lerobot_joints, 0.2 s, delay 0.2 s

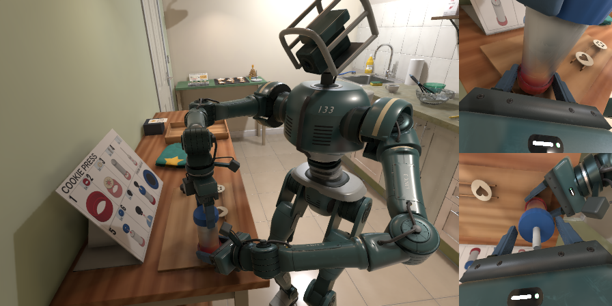R joints 95 9 -87 67 -87 94 -105, 537 -15 145, 1 1 -100, 30 95 1, 78. L joints 61 32 -78 78 -52 39 -73, 537 -8 30, 11 -90 -42, -99 -12 -1, 67. Torso joints 426. Base. Camera 817 449 582, -56 -70 -44, -76 65 -5
{"right_j1.pos": 94.6, "right_j2.pos": 9.2, "right_j3.pos": -87.3, "right_j4.pos": 66.6, "right_j5.pos": -87.2, "right_j6.pos": 94.1, "right_j7.pos": -104.8, "right_grip.pos": 71, "left_j1.pos": 60.8, "left_j2.pos": 31.7, "left_j3.pos": -77.7, "left_j4.pos": 77.6, "left_j5.pos": -52.2, "left_j6.pos": 39.4, "left_j7.pos": -73.1, "left_grip.pos": 61, "t1.pos": 426.1, "forward.pos": 0.0, "left.pos": 0.0, "turn_left.pos": 0.0}

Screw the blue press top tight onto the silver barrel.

{"right_j1.pos": 94.4, "right_j2.pos": 9.2, "right_j3.pos": -87.0, "right_j4.pos": 66.4, "right_j5.pos": -87.1, "right_j6.pos": 94.3, "right_j7.pos": -116.7, "right_grip.pos": 71, "left_j1.pos": 60.9, "left_j2.pos": 31.7, "left_j3.pos": -77.8, "left_j4.pos": 77.6, "left_j5.pos": -52.3, "left_j6.pos": 39.4, "left_j7.pos": -73.0, "left_grip.pos": 52, "t1.pos": 426.1, "forward.pos": -0.2, "left.pos": 0.0, "turn_left.pos": 0.0}
